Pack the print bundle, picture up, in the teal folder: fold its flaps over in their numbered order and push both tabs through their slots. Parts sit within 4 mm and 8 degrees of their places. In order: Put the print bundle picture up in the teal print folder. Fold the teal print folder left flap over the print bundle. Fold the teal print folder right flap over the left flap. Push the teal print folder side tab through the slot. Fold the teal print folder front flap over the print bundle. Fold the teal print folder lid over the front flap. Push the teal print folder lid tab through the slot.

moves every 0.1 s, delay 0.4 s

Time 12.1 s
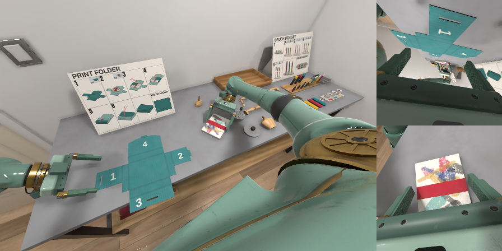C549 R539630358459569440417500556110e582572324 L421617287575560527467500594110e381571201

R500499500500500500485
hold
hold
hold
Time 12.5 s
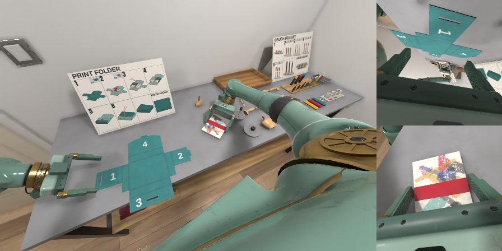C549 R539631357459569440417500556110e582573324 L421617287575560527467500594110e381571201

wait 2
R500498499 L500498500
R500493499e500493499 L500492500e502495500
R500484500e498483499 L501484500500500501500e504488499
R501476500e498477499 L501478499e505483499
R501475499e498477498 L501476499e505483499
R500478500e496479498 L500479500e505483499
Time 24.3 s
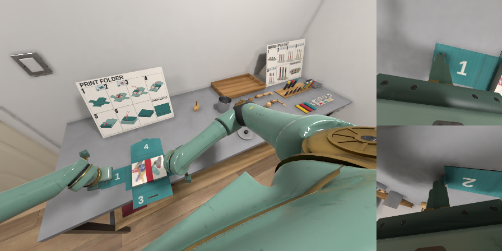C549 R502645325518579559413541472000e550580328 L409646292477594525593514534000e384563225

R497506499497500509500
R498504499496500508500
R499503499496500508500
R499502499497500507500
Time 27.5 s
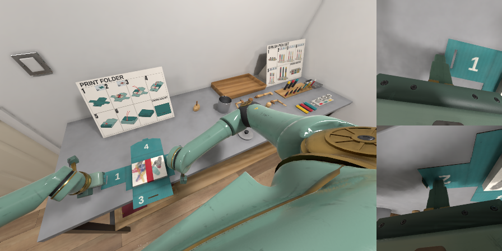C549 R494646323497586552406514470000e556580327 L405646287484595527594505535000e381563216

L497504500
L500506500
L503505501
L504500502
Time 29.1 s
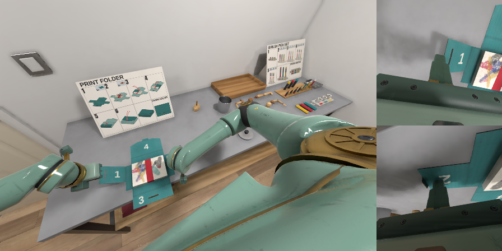C549 R494646323496586552406514470000e556580327 L414627290489595529594500534000e379555218

L519499504506500482500
L517504503506500483500
L514520499506500485500
L511536496504500488500
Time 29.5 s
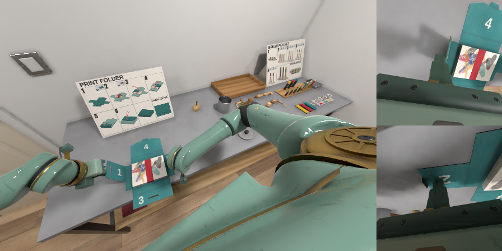C549 R493646323496586552406514470000e556580327 L422626292508593536592479534000e379559213

L506540497502500493500
L503536499
L501524500
L501512500
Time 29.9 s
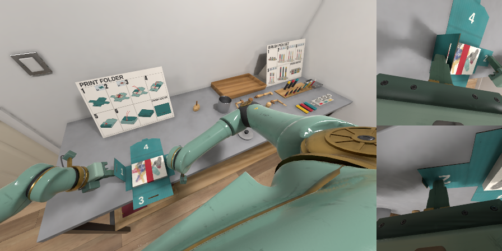C549 R493646323496585552406514470000e556580327 L429634292528586543584457531000e380567207

L501501500
L503494501
L507491503
L509491504
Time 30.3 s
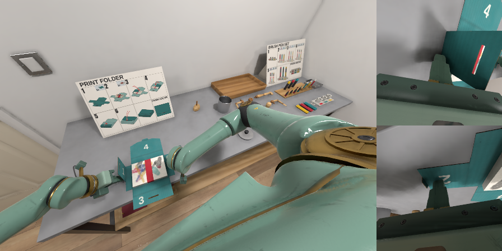C549 R493646323496585552406514470000e556580327 L430645292530585544583454531000e382573207

L511492504
L511494504501500500540
L507497503
hold
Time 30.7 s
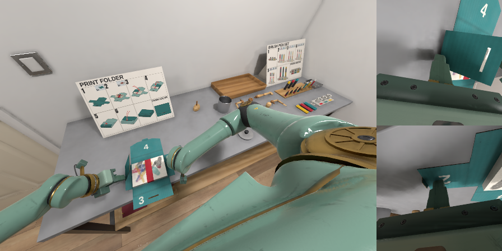C549 R493646323496585552406514470000e556580327 L432641293530585544584455531000e382572208

hold
L501501502500501500495
L505501507499501501500
L509501512499500502500
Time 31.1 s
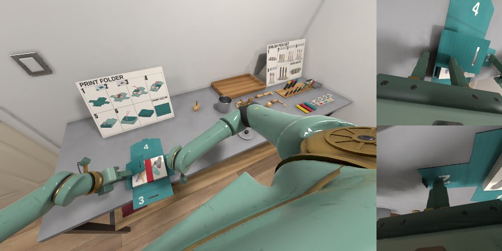C549 R493646323496585552406514470000e556580327 L435640293530585545584455531040e383573210

L511500515
L510500514499500502500
L506500509
hold
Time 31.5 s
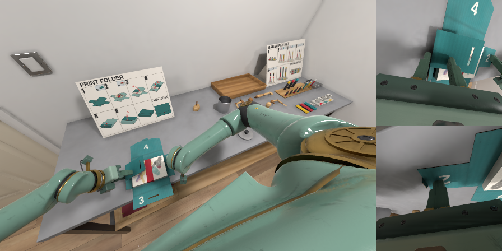C549 R493646323496585552406514470000e556580327 L438640297528585543585456531035e384573213

hold
hold
hold
hold
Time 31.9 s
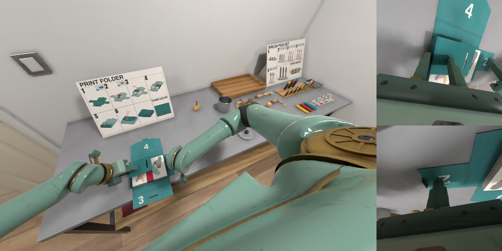C549 R493646323496585552406514470000e556580327 L440640300527586543585458531035e386574218

L500501501
hold
L500501501
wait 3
L500501500499500503500
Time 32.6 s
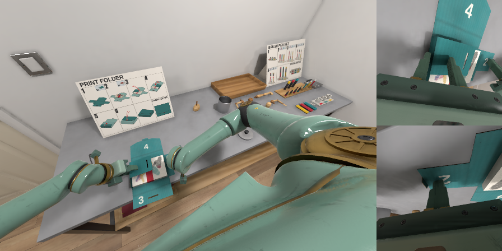C549 R493646323496585552406514470000e556580327 L440640300527586543585458531035e386574218

R500503500 L501503499498500506500
R501494500 L501505500498500505500
R504485501 L500506500
R520486505e521487505 L500504500
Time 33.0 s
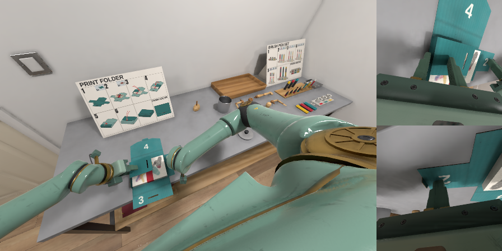C549 R493646323496585552406514470000e556580327 L440641300526587542586459531035e386574219

R534495508500500501500e534486502
R525508506
R508516501499500502500
R498512499499500502500
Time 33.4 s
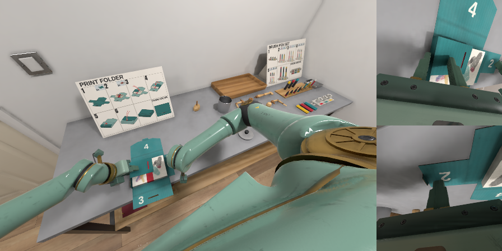C549 R495642323496586551406514469000e560577328 L440642300522588541587463532035e387574221

R497506499499500502500
R497502498499500503500
R496502498499500504500
R496501498498500504500
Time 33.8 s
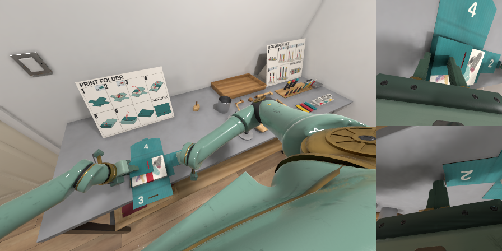C549 R503646325494586551405511470000e567577327 L440642300522588541587463532035e387574221

R496499498498500503500
R496496498
R497493499
R500495500
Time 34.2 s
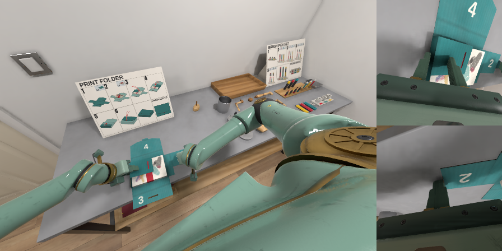C549 R502647325491586550405508470000e568577327 L440642300522588541587463532035e387574221

R502500501
R502504500
R500506499
R497504499
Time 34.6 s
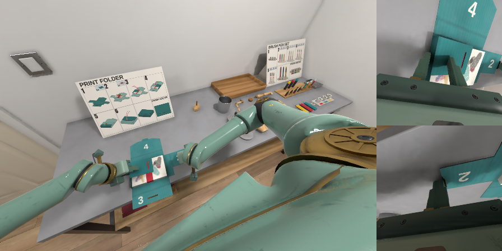C549 R502645325489586549405506470000e569576327 L440642300522588541587463532036e387574221

R496500499
R496497499499500501500
R496493499499500502500
R495487499
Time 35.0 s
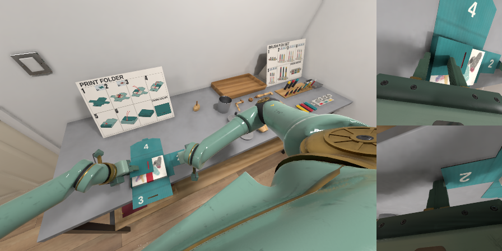C549 R502647325489586549405506470000e570577327 L440642300522588541587463532036e387574221

R494482498e497492505
R491479497e494491506
R488478496e491494505
R485480495500500502500e488496504
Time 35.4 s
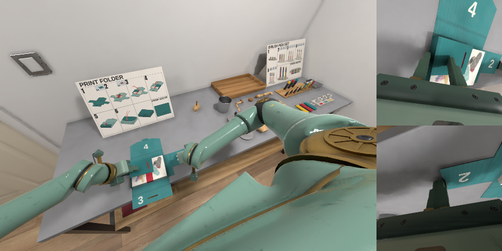C549 R502644324489587549405505470000e569576327 L440642300522589541587464532036e387574221

R482483495499499504500
R482490495497499509500
R482496495495500514500
R484498495495500517500
